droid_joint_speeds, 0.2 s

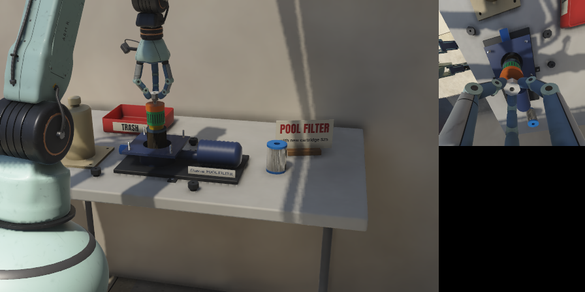R joints -5 12 99 -1 59 37, 454 41 972, 0 0 -100, 85 -52 0, 22, tips 0 -18 147, 16 11 147, -16 10 146. Torso joints 192. Base. Camera -736 -735 1389, 83 41 -38, 44 -90 -1

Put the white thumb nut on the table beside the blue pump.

[0.00, -0.05, -0.06, 0.00, 0.11, 0.00, 0.95, 0.000, 0.000, 0.000, 0.000, 0.000, 0.000, 0.000, 0.000, 0.000, 0.000, 0.000, 0.000, 0.00]
